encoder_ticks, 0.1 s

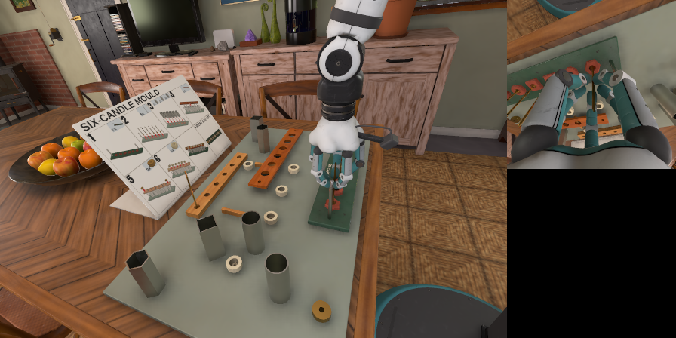R joints -12 30 134 0 17 -16, 415 77 106, -1 0 -100, 88 48 -1, 19, tips 0 -17 146, 16 -5 146, 10 14 147, -10 14 146, -16 -5 147. Torso joints 756. Base. Camera 275 525 455, 52 -64 -56, -82 -56 -12
1911,2388,3568,2049,2238,1861,19,0,-17,146,16,-5,146,10,14,147,-10,14,146,-16,-5,147,756,0,0,2048

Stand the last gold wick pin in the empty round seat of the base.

1910,2299,3584,2049,2312,1862,18,0,-18,147,17,-6,146,10,13,147,-10,14,146,-17,-5,147,756,0,0,2048
